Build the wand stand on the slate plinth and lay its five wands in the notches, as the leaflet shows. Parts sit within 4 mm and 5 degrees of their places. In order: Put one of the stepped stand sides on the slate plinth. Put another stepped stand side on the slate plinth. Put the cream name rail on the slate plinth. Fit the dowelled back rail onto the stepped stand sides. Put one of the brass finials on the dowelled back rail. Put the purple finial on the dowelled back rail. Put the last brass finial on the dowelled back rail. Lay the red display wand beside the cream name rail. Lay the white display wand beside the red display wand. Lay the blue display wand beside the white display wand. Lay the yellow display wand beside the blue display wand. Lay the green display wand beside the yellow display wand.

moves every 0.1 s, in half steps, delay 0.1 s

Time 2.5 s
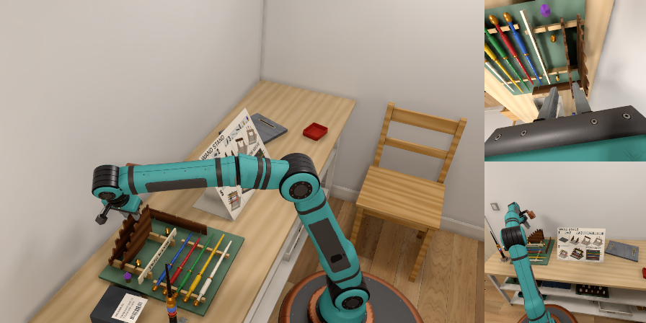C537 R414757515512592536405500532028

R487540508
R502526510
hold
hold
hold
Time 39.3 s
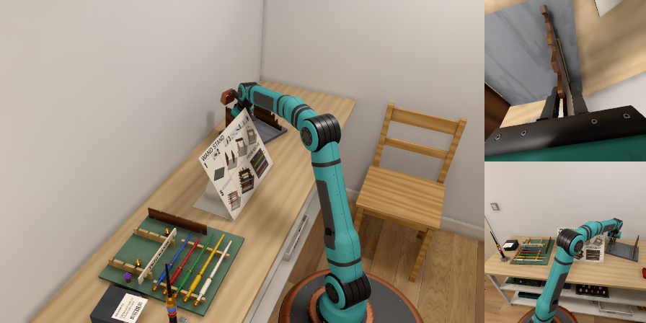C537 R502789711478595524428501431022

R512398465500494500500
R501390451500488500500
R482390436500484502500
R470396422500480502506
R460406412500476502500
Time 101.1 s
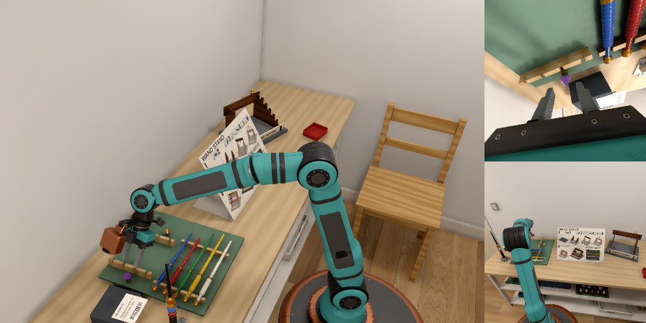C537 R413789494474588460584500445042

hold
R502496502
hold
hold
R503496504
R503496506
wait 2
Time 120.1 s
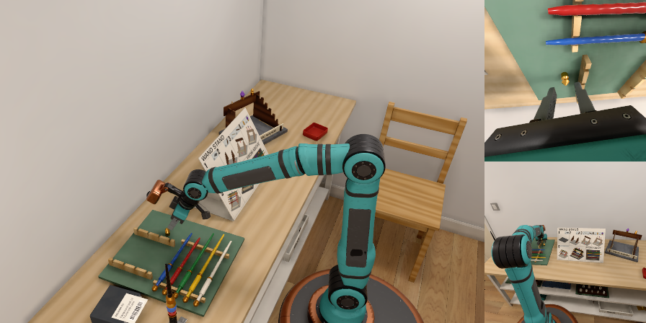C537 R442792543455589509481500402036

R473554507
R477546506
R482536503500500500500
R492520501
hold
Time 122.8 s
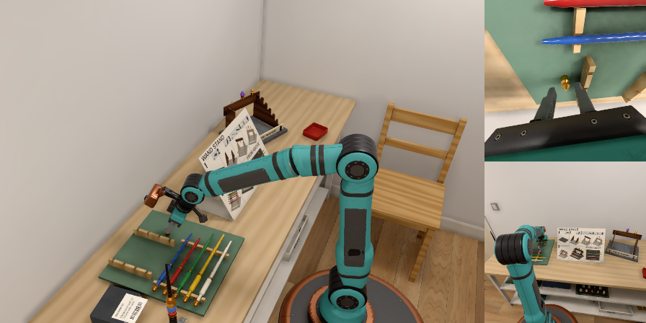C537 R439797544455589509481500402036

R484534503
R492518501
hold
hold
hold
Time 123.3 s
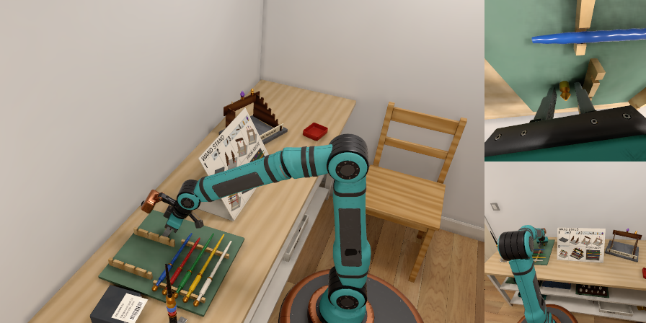C537 R436804544455589509481500402036

R502498502500500500464
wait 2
R502496500
R502494500
R502480500
R502464500
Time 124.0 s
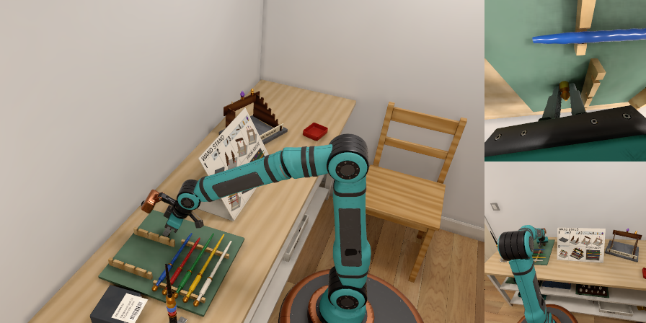C537 R436804544455589509481500402017

R502448500
R502442500
R502446500
R502458500
hold
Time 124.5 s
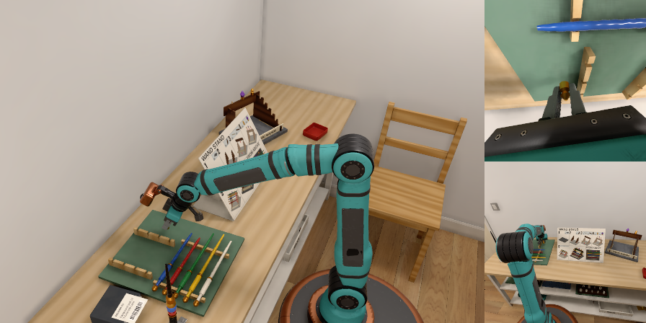C537 R436794544455589509481500402017

R502488502
R502496502
hold
hold
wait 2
R502480502
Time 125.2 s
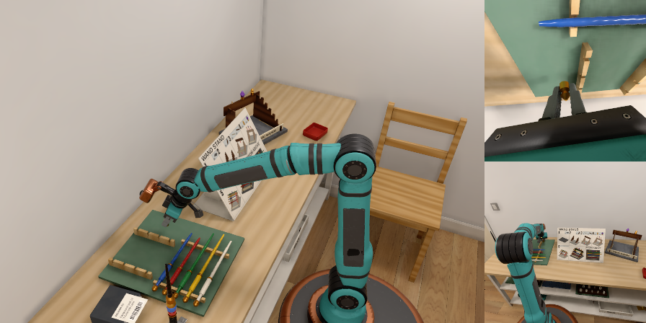C537 R436791544455589509481500402017

R501460506500502500500
R496438525500506500500
R494426546500508500500
R492416570500512500500
R494410589500514500500
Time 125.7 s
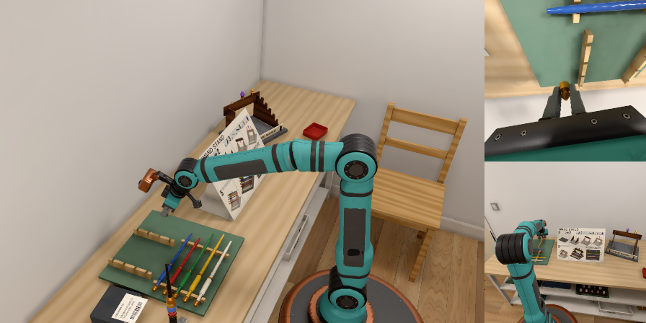C537 R435781549456589510478500403017

R498410600500516502500
R503416605500518502500
R512422610502520500500
R518428613502520500500
R527434617502522500500
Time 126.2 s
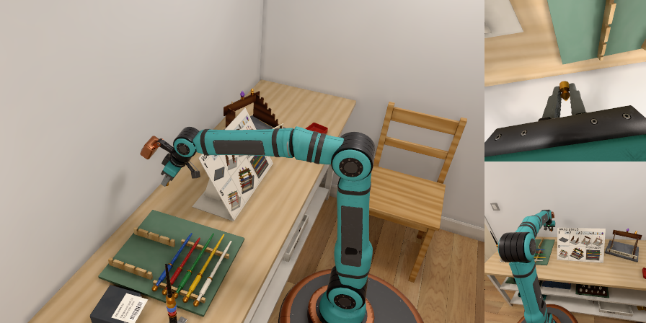C537 R435762572457589516465500406017

R536442618500522500500
R546450618500524500500
R552458619502524498500
R556466620502524498500
R560476619502524498500
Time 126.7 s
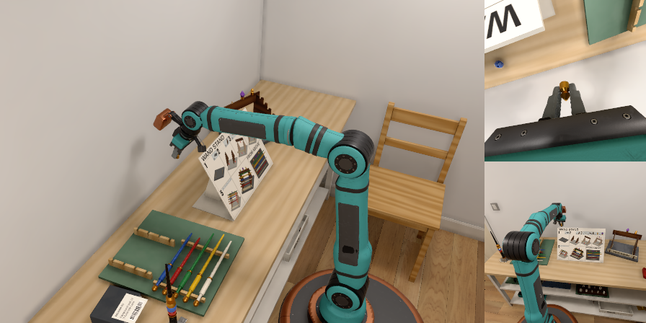C537 R444751599461589523449499414017

R564482618500526500500
R566488618500526500500
R566492618500526498500
R566496618502526498500
R564498618502526498500
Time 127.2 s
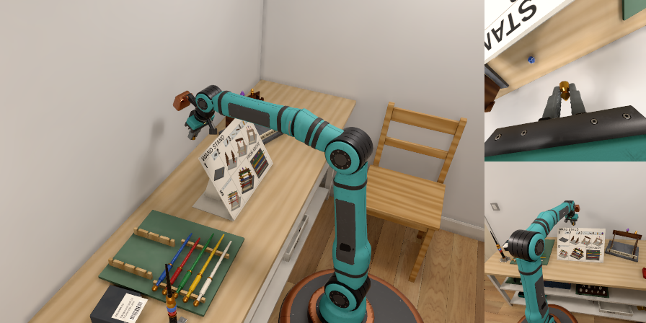C537 R458748626467590529433499426017

R564500618502526500500
R562502619502526500500
R561504621502526500500
R559502622502526500500
R557504622502526500500
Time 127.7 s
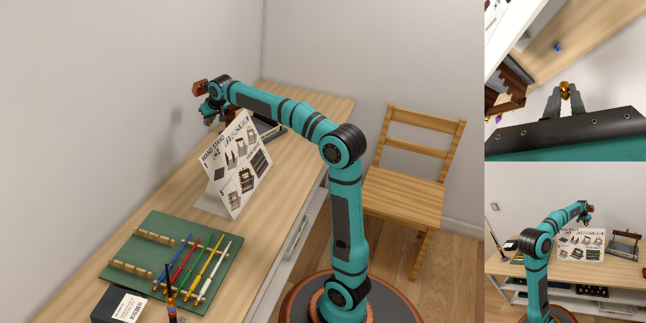C537 R472748654473590535419499441017

R555506622502526500500
R551504623502524500500
R547504624502522500500
R545504624502522500500
R543504624504522499500
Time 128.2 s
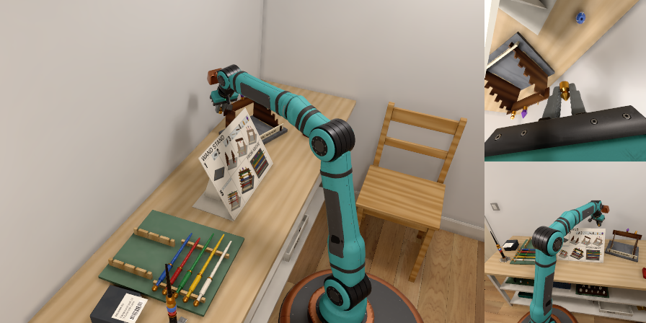C537 R483750682480590540410499457017

R541504625504522501500
R537504625504520499500
R535504626502518500500
R531506625502516500500
R528510619502514500500
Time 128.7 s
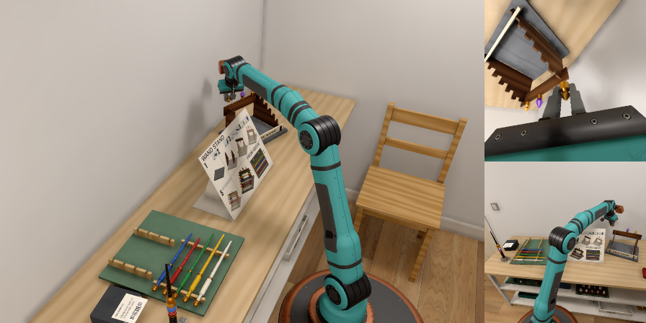C537 R492751711487589543404500472017

R522518600502512500500
R516526576502510500500
R510530543
R505530517
R500518500
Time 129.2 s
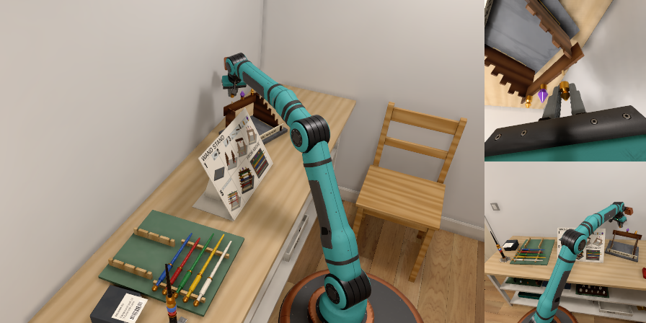C537 R496757730491589545402500479017

hold
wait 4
R501496496
R501496494
hold
hold
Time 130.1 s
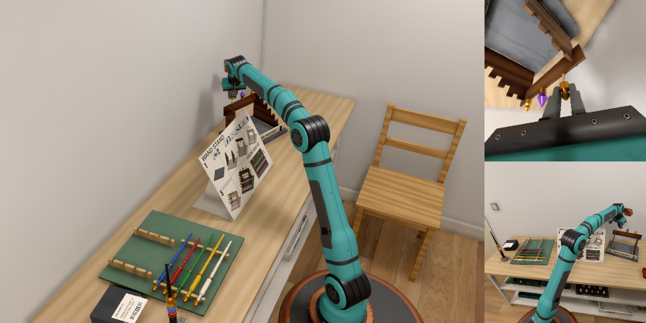C537 R495759730491589545402500479017

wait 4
R500502498
R500510498
R500516498
R501518496
R501520496
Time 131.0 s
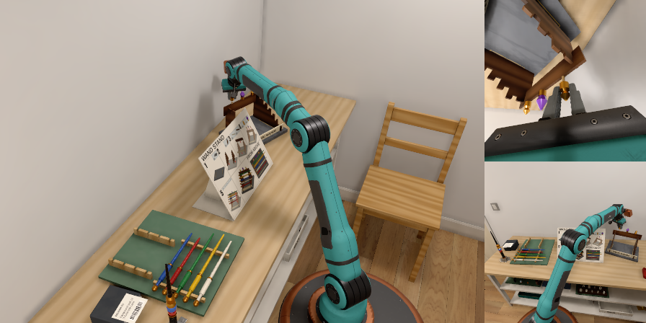C537 R495761730491589545402500479017

R501522496
hold
R502504498
hold
hold
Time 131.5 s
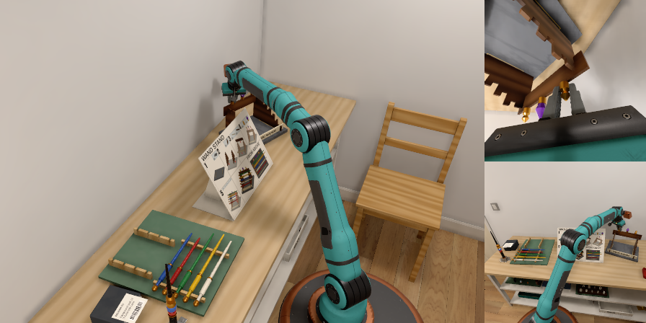C537 R495766730491589545402500479017

hold
hold
hold
R500496498500500502517
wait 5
R504480489
R504462479
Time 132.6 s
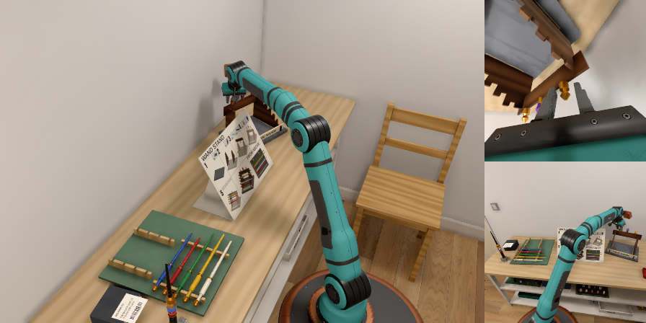C537 R495766730490589545402499479034

R505438460
R504426442500500502500
R501424418499502504500
R498424397497504507485
R493430381497504507500
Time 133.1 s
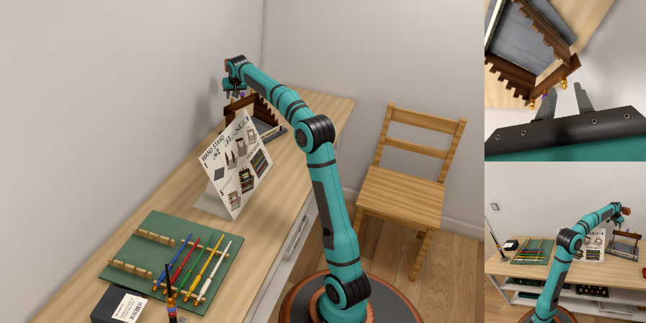C537 R496754720489589545402498479034

R492438375495506507500
R491444374495506507500
R493450371494506509500
R493454369494506509500
R494458367494506509500
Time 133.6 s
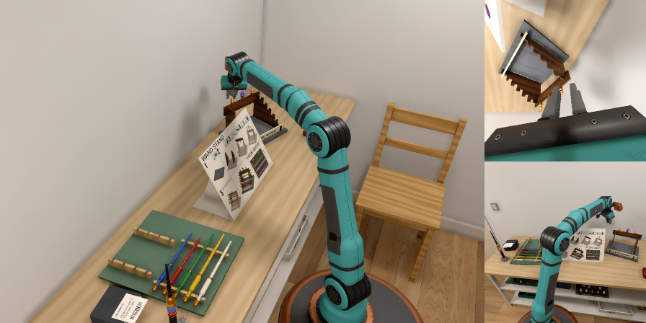C537 R494741693486589543402492484019

R492464365494506509500
R492468363494506509500
R493474363492508510500
R493480363492508510500
R493486363489508508500
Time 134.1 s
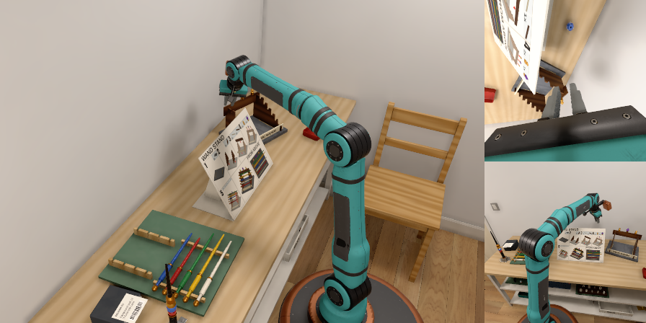C537 R492733663481590540402484490019

R493490361489506508500
R493496361489508508500
R493502361492508510500
R491508361492508510500
R491512361489508508500
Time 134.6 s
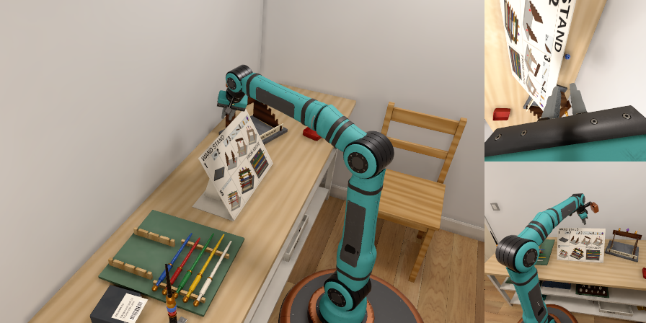C537 R490732632477591535403477497019

R492518363489508508500
R490524364489508508500
R488528366489508508500
R486534366489510508500
R484538369489510508500
